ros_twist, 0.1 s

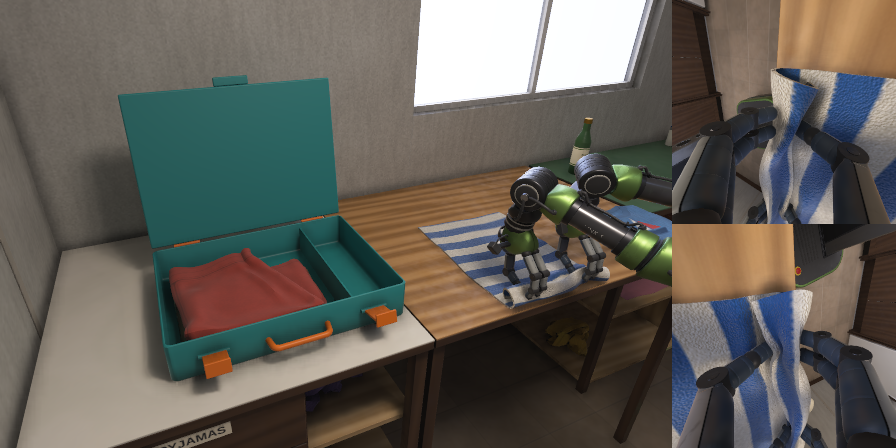R 548 146 26, -41 13 -90, -86 27 43, 24, tips 0 -20 145, 12 20 146, -12 21 146. L 595 308 26, -43 13 -89, 85 -27 -45, 14, tips 0 15 143, 12 -16 145, -12 -16 145. Base. Camera 252 1156 620, 68 -58 -46, -65 -76 -1

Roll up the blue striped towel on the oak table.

right_twist: {linear: {x: 0.000, y: 0.000, z: 0.000}, angular: {x: 0.00, y: 0.00, z: 0.00}}
right_gripper: {position: 0.028}
right_thumb: {thumb_x: 0.000, thumb_y: 0.000, thumb_z: 0.000}
right_index: {index_x: 0.000, index_y: 0.000, index_z: 0.000}
right_middle: {middle_x: 0.000, middle_y: 0.000, middle_z: 0.000}
left_twist: {linear: {x: 0.000, y: 0.000, z: 0.000}, angular: {x: 0.00, y: 0.00, z: 0.00}}
left_gripper: {position: 0.017}
left_thumb: {thumb_x: 0.000, thumb_y: 0.000, thumb_z: 0.000}
left_index: {index_x: 0.000, index_y: 0.000, index_z: 0.000}
left_middle: {middle_x: 0.000, middle_y: 0.000, middle_z: 0.000}
cmd_vel: {linear: {x: 0.000, y: 0.000}, angular: {z: 0.00}}
